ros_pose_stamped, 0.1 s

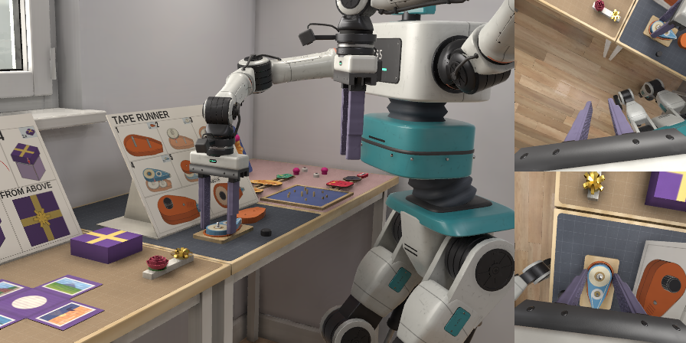R 504 -29 25, 0 0 -100, 69 -72 0, 60. L 340 299 247, 0 0 -100, -20 -98 0, 38. Base. Camera 800 1308 423, -27 -94 -19, -96 27 2
right_pose: {position: {x: 0.5039, y: -0.0285, z: 0.0253}, orientation: {x: 0.928, y: 0.374, z: 0.000, w: 0.002}}
right_gripper: {position: 0.0596}
left_pose: {position: {x: 0.3395, y: 0.2991, z: 0.2466}, orientation: {x: 0.995, y: -0.100, z: 0.000, w: 0.000}}
left_gripper: {position: 0.0380}
base: {forward: 0.0000, left: 0.0000, turn_left: 0.000}

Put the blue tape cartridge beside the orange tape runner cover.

right_pose: {position: {x: 0.5036, y: -0.0281, z: 0.0253}, orientation: {x: 0.927, y: 0.374, z: 0.001, w: 0.002}}
right_gripper: {position: 0.0439}
